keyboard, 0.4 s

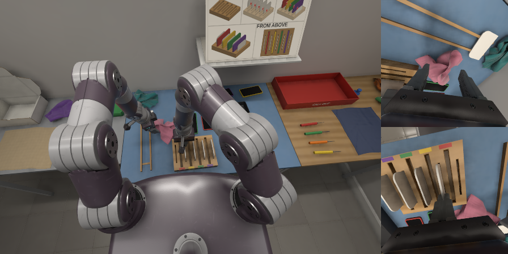R -31 786 352, -1 100 1, -99 -1 -11, 3. L -191 761 448, 15 95 26, -33 -20 92, 72. Base. Head -3 60. Camera 1671, 0 87 50, 100 0 0

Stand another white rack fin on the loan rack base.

R> x3 L> a18 f2 w22 i7 e5 j10
